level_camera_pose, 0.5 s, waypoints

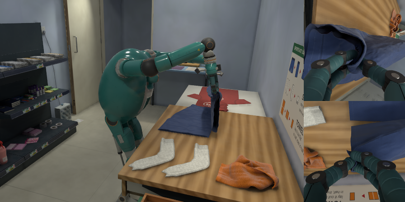R 331 354 1199, 24 97 -7, 28 0 96, 0, tips 0 -8 145, 12 2 147, -12 5 147. L 428 453 1625, -6 65 -76, -6 -76 -65, 0, tips 0 10 145, 12 -3 147, -12 -2 146. Base. Camera 1476, 1 33 94, 100 -3 0
R583589550524597493528500596000t500500500i500500500m500500500 L607613656494565424494424435000t500500500i500500500m500500500 B500500500

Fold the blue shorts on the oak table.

R576598552521598494528499596000t500525485i500479488m500480489 Lt500477487i500520489m500519490
